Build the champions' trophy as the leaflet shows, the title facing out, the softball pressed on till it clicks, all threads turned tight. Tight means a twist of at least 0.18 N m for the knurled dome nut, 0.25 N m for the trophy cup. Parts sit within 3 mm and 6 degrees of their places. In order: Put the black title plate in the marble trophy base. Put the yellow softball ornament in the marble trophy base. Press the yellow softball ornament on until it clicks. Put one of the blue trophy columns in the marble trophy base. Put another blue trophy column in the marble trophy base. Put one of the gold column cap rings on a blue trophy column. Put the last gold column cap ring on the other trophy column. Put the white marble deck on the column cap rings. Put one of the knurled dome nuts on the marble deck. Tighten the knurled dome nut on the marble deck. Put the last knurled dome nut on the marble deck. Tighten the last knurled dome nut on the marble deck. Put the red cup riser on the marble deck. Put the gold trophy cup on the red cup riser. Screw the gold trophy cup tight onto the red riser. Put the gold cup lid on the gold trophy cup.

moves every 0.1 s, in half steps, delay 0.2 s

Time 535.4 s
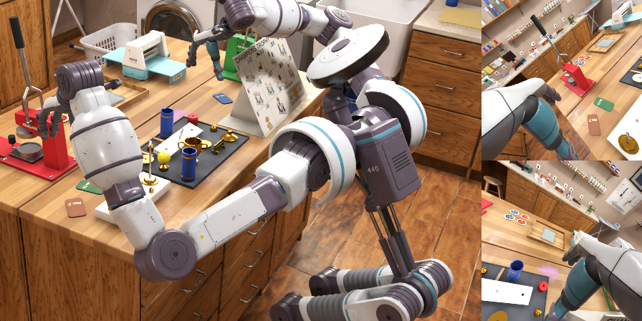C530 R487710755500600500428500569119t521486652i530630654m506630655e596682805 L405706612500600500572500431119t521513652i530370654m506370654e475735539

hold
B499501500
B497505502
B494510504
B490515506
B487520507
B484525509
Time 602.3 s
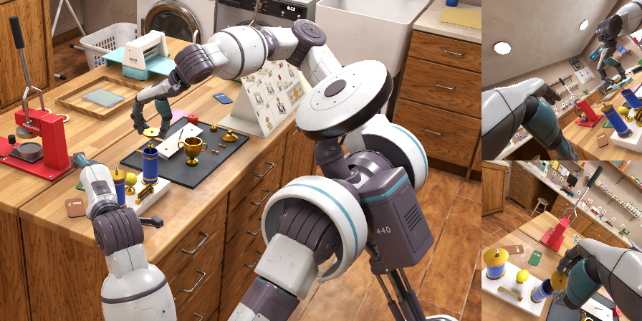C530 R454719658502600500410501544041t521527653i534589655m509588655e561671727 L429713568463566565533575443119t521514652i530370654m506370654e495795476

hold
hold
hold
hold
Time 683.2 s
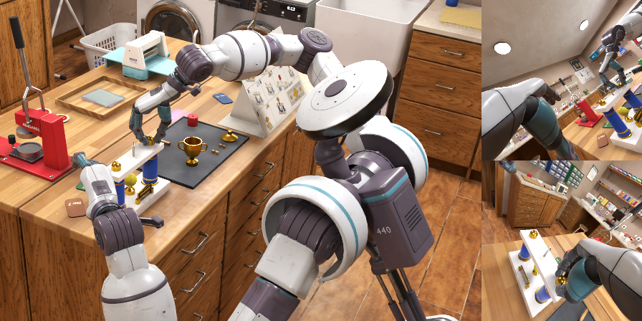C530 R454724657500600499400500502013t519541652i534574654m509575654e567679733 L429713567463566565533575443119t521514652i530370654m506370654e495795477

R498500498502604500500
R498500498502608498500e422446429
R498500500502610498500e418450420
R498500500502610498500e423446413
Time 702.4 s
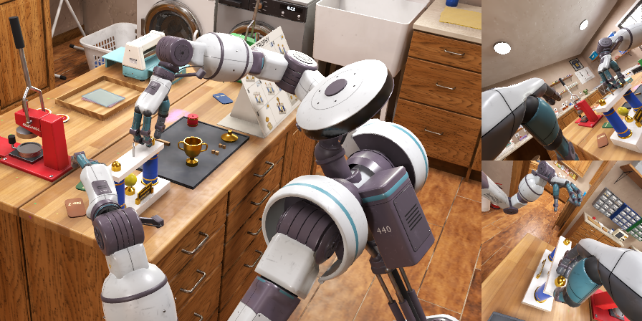C530 R454724658499600501459500409031t521532653i534583654m509584654e556701733 L429713568463566565533575443119t521514652i530370654m506370654e495795477

R498502498501438496500t500506500i499495500m500494500e440512460
R500504498i500492500m500491500
Rt500505500i500496500m500495500
R502500498500510498500t500505500i500495500m500495500
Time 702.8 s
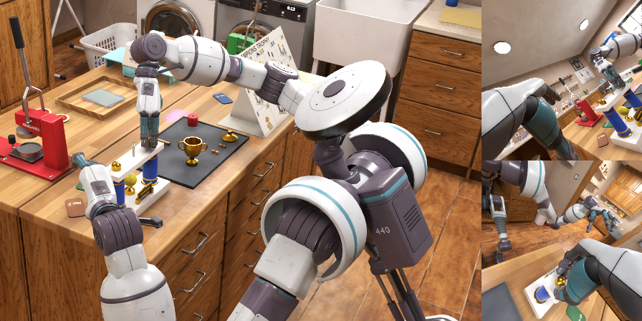C530 R453724658499600500504500400021t521537653i533579654m509579655e545704726 L428713568463566565533575443119t521514652i530370654m506370654e495795477

R500502500500548500500t500501499i499500500m500498499e544490529
R502502500500586500500t502514496i499494498m499492497
R506498501498600502500t503527491i498489496m499489495e586464548
R504498499498596502500t504532487i498484494m499485493
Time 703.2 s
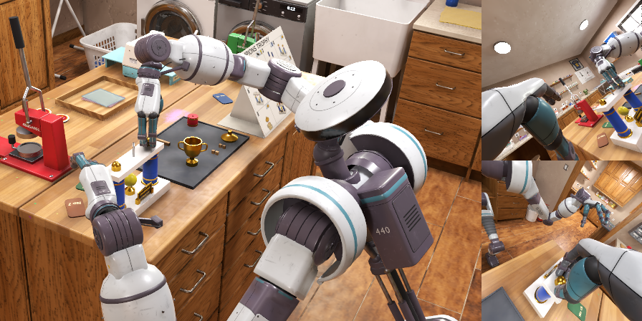C530 R454725657501600501472502404017t521539653i533577654m509576654e552702731 L428713568463566565533575443119t521514652i530370654m506370654e495796477

R502496498497590504500i498484494e567446525
R503496496499586504500t504530488i497483494m499484493
R503494496499584504500e542430503
R501494496500582502500t504529489i497485495
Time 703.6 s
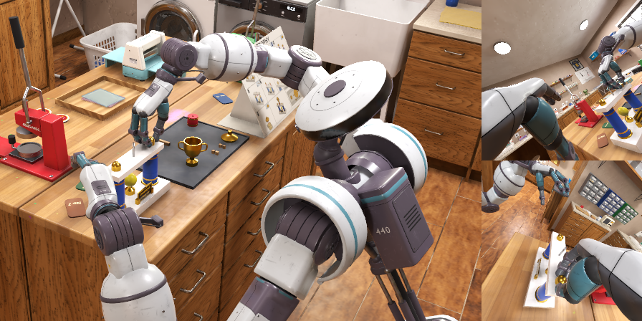C530 R454725657501600501419501442013t521542652i534575654m509575654e566691736 L429713568463566565533575443119t521514652i530370654m506370654e495796477

R501494496500582502500t504528489m499486494
R501494496500582502500t504526490i498486495m499487494e485466481
R501494496500588502500t503524492i498487496m499488495e455504479
R499494496500596500500t503523492i498488496e434504467
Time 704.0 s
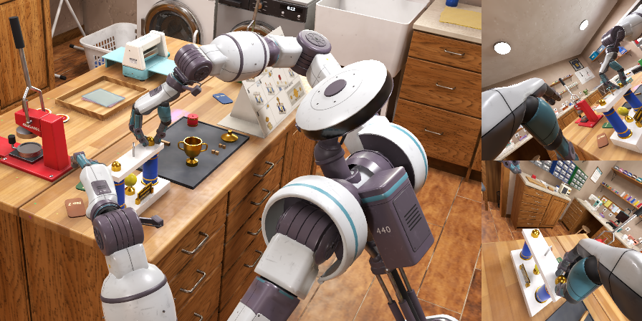C530 R454725657501600499400501498013t521541653i534575654m509575654e568680734 L429713568463566565533575443119t521514652i530370654m506370654e495795477

R499494496502604500500t503522492m499489495
R499494496504610501500t503521493i498489497
R499494496504614499500t503520494i498490497m500490496e412444415
R497496495502616498500e422422403
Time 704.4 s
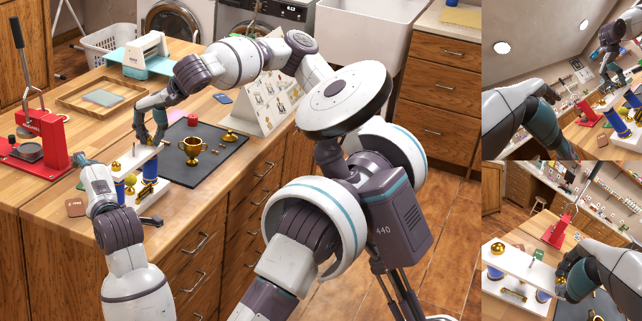C530 R454725657500600498424501566013t521541653i534575654m509575654e554677725 L429713568463566565533575443119t521514652i530370654m506370654e495795477

R497496495502616498500m500491496e436402391
R498494498502614498500t503518494i498492497m499492496e440422393
R498494498502586498500t501509498i499496499m499496499e456452420
R498494500502542498500t500499500i500499500m500499500
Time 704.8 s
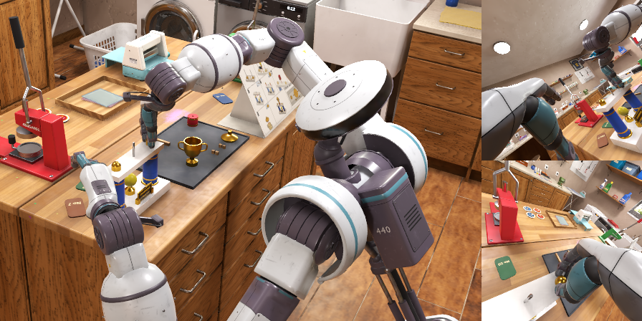C530 R454725657499600498498501600014t521541653i534575655m509575654e540662705 L429713568463566565533575443119t521514652i530370654m506370654e495795477

R500494500502512498500i500499500m501500500
R502492500t501499500i500500499
R500492498500470500500i500501499m500500499
R500496498500426500500t500499499i500502499m500501499e545498546
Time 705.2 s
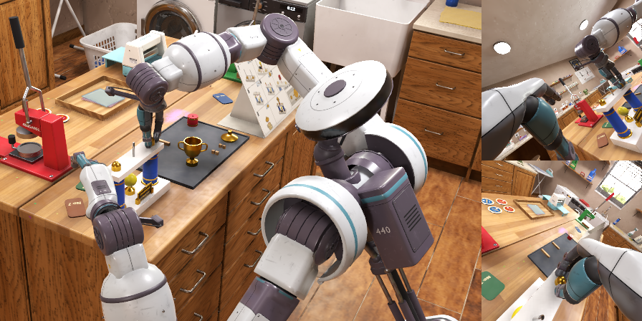C530 R454724657500600500517500599018t521538653i535576655m510577655e537659700 L429713568463566565533575443119t521514652i530370654m506370654e495795477

R502498500500396500500t500496500i499505500m500504499
R504498501500386500500t500494500i499508500m500507499e578518581
R504500501500386500500i499506500m499507499
R502500500498386502500m500503500e585550590
